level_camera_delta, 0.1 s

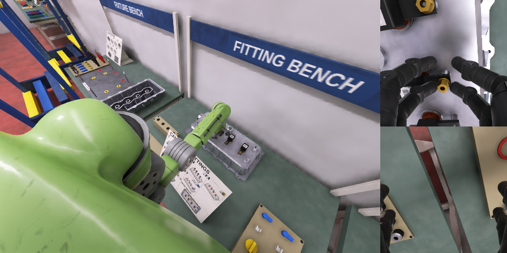R 460 639 -286, 0 100 0, -45 0 89, 126, tips 18 -74 147, 18 74 147, -18 74 147, -18 -74 147. L 176 706 467, 9 99 10, -84 13 -53, 16, tips 18 16 147, 18 -16 146, -18 -15 147, -18 16 147. Base. Head 38 53. Camera 806, 0 80 60, 100 0 0

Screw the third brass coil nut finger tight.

R500500500i500500500m500500500 L503499502498478498491t500495500i500504500m500505500r500494500 B500500500 E499500
